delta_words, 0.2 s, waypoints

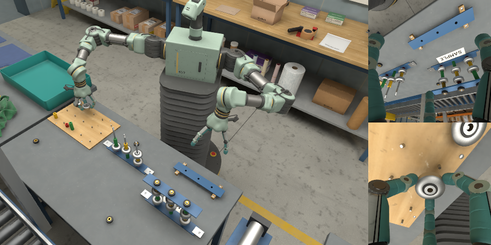R -508 1085 1204, 0 100 0, 60 0 80, 44, tips 0 -29 146, 27 15 146, -26 15 147. L 156 903 804, -19 98 -8, 80 11 -60, 142, tips 0 82 147, 71 -41 147, -71 -41 147. Base. Camera 1136, 3 70 71, 100 -5 0

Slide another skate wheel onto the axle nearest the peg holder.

R right 33 up 28 near 44 tipaway 0 close 16t500508497i489494496m511494496 L near 1 tipaway 0 B500500500
